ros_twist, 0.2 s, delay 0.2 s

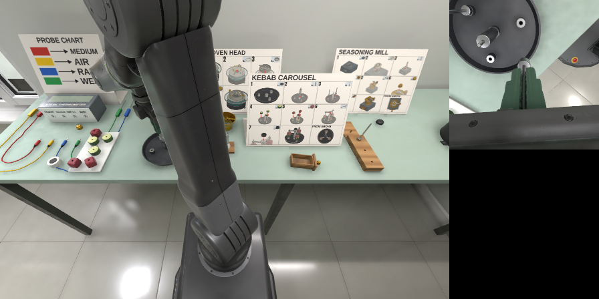R 389 229 1043, 0 -1 -100, -70 -71 0, 5. Base. Head 0 50. Camera -93 1 1506, 64 0 -77, 0 -100 0

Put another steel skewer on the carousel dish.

twist: {linear: {x: 0.067, y: 0.140, z: -0.137}, angular: {x: 0.00, y: 0.02, z: 0.00}}
gripper: {position: 0.000}
cmd_vel: {linear: {x: 0.000, y: 0.000}, angular: {z: 0.00}}
head: {pan: 0.00, tilt: 0.00}
